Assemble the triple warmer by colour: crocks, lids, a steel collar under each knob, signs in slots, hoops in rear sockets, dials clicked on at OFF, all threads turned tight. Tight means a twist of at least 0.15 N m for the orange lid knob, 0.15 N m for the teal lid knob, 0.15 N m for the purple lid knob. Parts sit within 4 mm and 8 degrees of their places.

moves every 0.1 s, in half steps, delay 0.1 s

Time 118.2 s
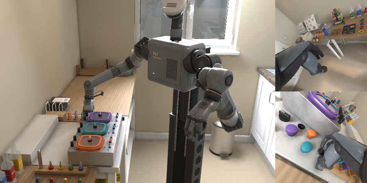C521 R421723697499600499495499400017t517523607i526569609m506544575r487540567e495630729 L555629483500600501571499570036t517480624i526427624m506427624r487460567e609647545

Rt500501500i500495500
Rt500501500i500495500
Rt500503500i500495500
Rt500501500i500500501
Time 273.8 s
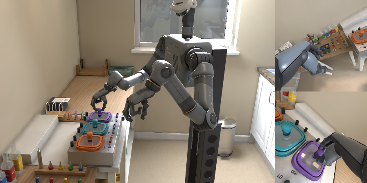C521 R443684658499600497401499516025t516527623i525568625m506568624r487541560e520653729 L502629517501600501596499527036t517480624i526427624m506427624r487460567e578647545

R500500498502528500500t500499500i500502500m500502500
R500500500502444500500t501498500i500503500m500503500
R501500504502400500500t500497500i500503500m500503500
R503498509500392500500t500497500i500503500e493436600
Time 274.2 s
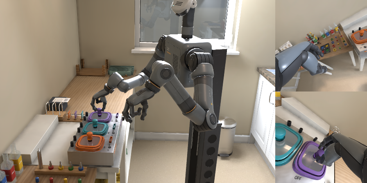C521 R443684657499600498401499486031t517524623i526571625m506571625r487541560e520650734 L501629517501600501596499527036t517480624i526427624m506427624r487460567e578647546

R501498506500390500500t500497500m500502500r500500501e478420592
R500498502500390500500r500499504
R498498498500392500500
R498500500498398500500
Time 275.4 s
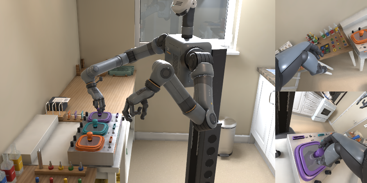C521 R443685658499600498580500439031t517523623i526571625m506571625r487540566e488621730 L501629517501600501596499527036t517480624i526427624m506427624r487460567e578647546

R501498496502428498500t500504500i499494500m500495500
R500498498502516500500t500504500i500500499m500502500
R504500503500582500500
R503500507500606500500t501500500i500496499m500499500e549504590
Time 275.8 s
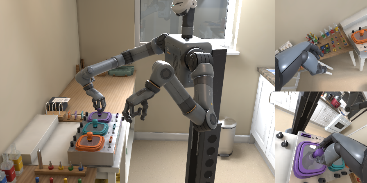C521 R443685658499600500566501425027t516526623i526570624m506570625r487540566e488622730 L501629516501600501596499527036t517480624i526427624m506427624r487460567e578647546

R503498507500610500500t501503499i499494499m500495499r500500498
R502498500498610500500r500500497
R500500498498608500500i500496500
R501502496500602500500r500500497e561516550
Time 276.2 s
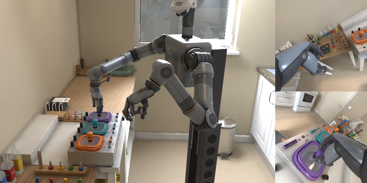C521 R443684658500600500492500400024t517526623i525566624m506568625r487540564e500621747 L501629516501600501596499527036t517480624i526427624m506427624r487460567e578647545

R500500498500598502500r500500497e564540530
R500498500498598502500
R502500498498598502500t500504499r500501498e560572491
R501500496500602502500
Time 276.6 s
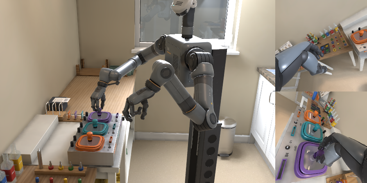C521 R444684658500600498435499424024t517526623i525566625m506568625r487541561e513632750 L501629517501600501596499527036t517480624i526427624m506427624r487460567e578647546

R501500496500608502500
R500500498500610502500
R500500498502612500500t501503500i500499500m500498500r500500499
R500500498502612500500t500501500m500499500
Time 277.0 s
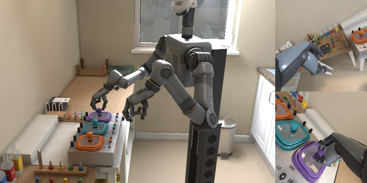C521 R443684658499600497400499496024t517526623i525566625m506568625r487541560e520650734 L501629517501600501596499527036t517480624i526427624m506427624r487460567e578647546

R500502498502606500500t500499500i500501500m500501500r500500501e490544393
R503500496502568500500i500501500r500500501
R502500498502526498500t500498500i500502500m500502500
Rt500497500i500503500m500502500
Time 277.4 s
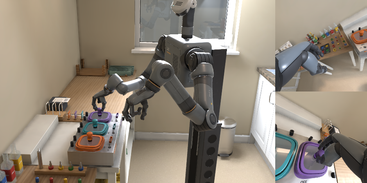C521 R443684657498600497411499546027t516525623i525567625m506571625r487541561e519656719 L501629516501600501596499527036t517480624i526427624m506427624r487460567e578647546

Rt500497500i500503500m500503500
hold
Rm500501500
Ri500503499m500500499r500499503
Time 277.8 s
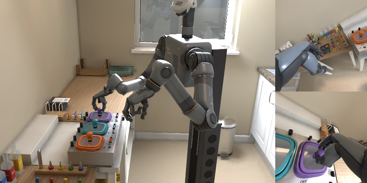C521 R443684658498600498411500546033t516522623i526570625m506573625r487541561e519656719 L501629517501600501596499527036t517480624i526427624m506427624r487460567e578647546

R498500498t500499500r500499504
Ri500502500r500499505
hold
Rr500500502
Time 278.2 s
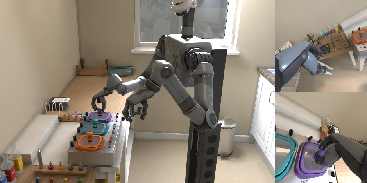C521 R443684657498600498411500546034t516522623i526573625m506573624r487540566e519656719 L501629517501600501596499527036t517480624i526427624m506427624r487460567e578647546

Rt500499501
R500500500500480500500
R500498500500436500500
R501498504500404500500e505460600
R503498507500392502500
